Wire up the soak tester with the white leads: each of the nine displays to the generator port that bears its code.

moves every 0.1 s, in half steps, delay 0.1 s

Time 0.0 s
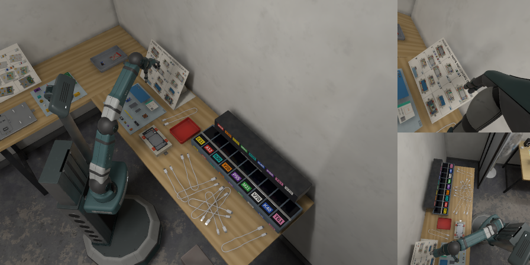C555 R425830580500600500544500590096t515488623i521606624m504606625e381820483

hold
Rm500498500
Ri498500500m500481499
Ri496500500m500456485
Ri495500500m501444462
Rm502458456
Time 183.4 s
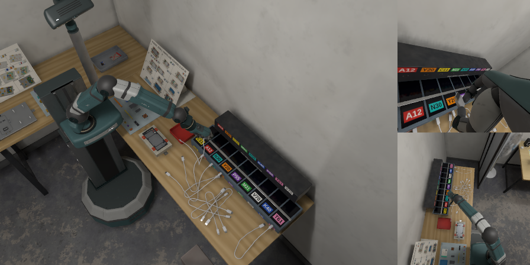C555 R500864487503600506596499473005t517533607i518559608m507545563e392774503

R555616476524538483500
R557620482532544479500
R555620486536546478500
R551610489535544477500
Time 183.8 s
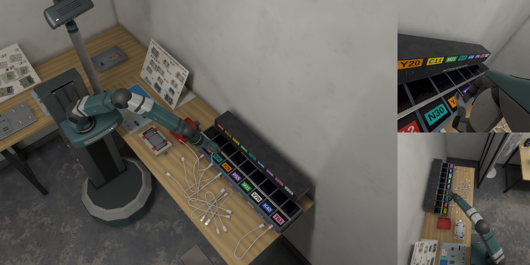C555 R512888482515597519587497451005t517533607i518559608m507545563e404792499

R545596492532540476500
R536574496531534475500
R526554500528530474500
R515530503523524474500
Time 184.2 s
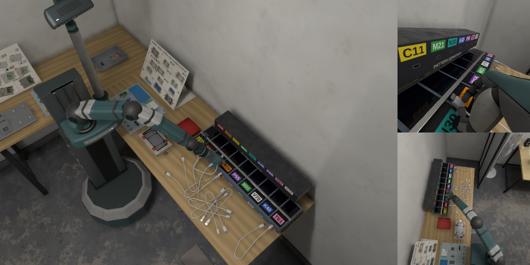C555 R522908481536587534570499429005t517532607i518559608m507545563e412811497

R508516506519518476500
R505508506515514480500i501495497
R504508505513510484500i501494497
Rt501506497
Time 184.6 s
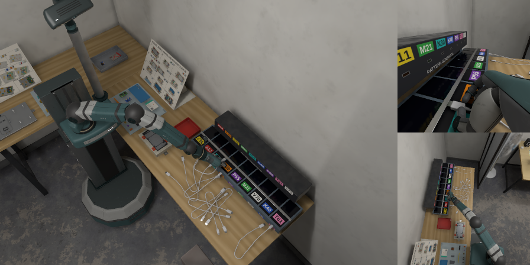C555 R525911482554574540559500419005t517532607i518559607m507545563e413816497

R504506502503502497500
R504504502
hold
hold
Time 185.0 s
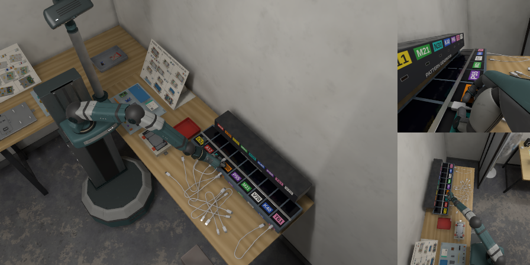C555 R525911482558571540557500418005t517532606i518559607m507545563e413817497

Rt501504498i501495498
hold
R504506502i501496499
R504508502t501503499m500499500
R504510502m500499501
R504510502
Rm500500501
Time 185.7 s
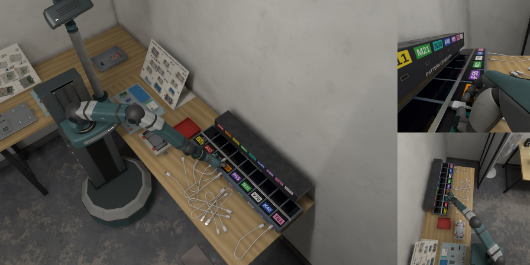C555 R526912483558571540557500418004t518533606i519559608m507545563e414818497

Rm500500501
Rm500500501
hold
Rm500500501
Ri500497499
Rt500504499i500496499
Rt501506497i501493497
Rt501509496i502491496m500500499
Rm500500498
Ri501491496
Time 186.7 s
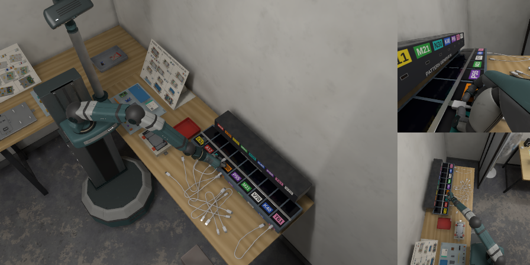C555 R526912483558571540557500418004t518533606i519559608m507545565e414818497

R503506503
hold
hold
R501504502
R501500502
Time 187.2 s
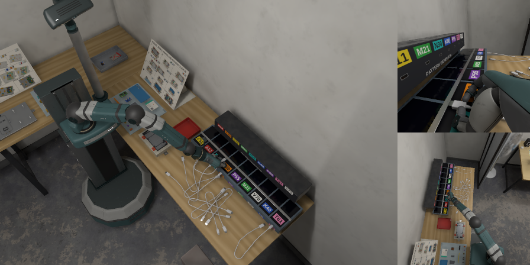C555 R526912483558570540557500418004t518533606i518559608m507545564e414818497

R503492500500500503500
R501484502500498503500
R501480502
R501482502498498501500
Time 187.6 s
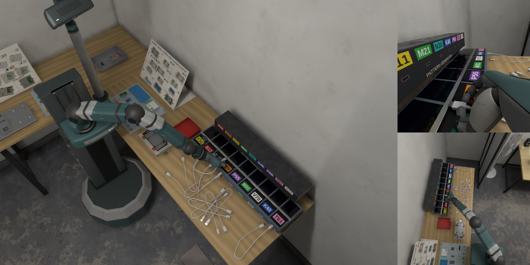C555 R526910483557571540558500418004t518533607i518559608m507545564e413816497

Rt500506497i501494496m500501499
R500496500t500504498i501496497
hold
hold
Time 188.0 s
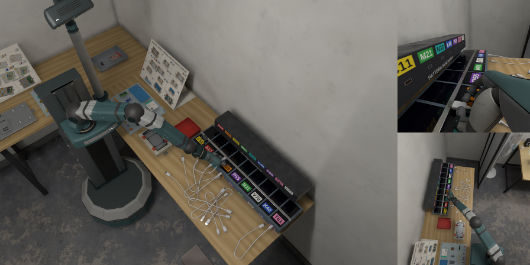C555 R526909483557572540558500419005t518533607i518559608m507545563e413815497

Rm500499501
R501496502t500505498i501494498
R507490505t500507497i501493497
R514478514502500499500
